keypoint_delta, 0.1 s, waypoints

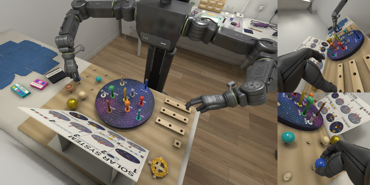R -326 585 550, 1 100 0, 28 0 -96, 25, tips 13 20 105, 17 57 106, 4 57 106, -9 34 55, -18 33 50. L 278 477 297, -33 95 0, 95 33 0, 74, tips 13 4 104, 20 -82 105, 5 -83 105, -9 -34 56, -18 -33 49. Base. Camera 1488, 5 79 61, 100 -6 0

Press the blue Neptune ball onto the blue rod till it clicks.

R534469497503499486495499513t500509499i500495499m500495499r500500500l500500500 L500500501506501499497499499t500500500i500500500m500499500r500500499l500500500 B500500500
